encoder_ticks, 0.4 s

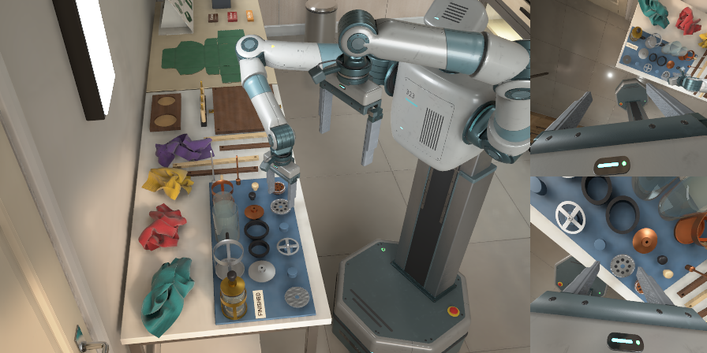R joints 92 51 -117 127 -105 70 -109, 458 -258 94, 0 0 -100, 12 -99 0, 87. L joints 147 17 -126 70 -36 99 -141, 585 142 647, 0 0 -100, 0 -100 0, 128. Torso joints 732. Base. Camera 1252 802 1377, -42 -61 -67, -82 57 -1
3090,2634,722,3496,851,2840,813,87,3723,2237,610,2843,1639,3174,448,128,732,0,0,2048

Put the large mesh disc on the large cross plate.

3067,2452,779,3369,905,2848,867,87,3724,2237,611,2844,1640,3174,449,128,732,0,0,2048
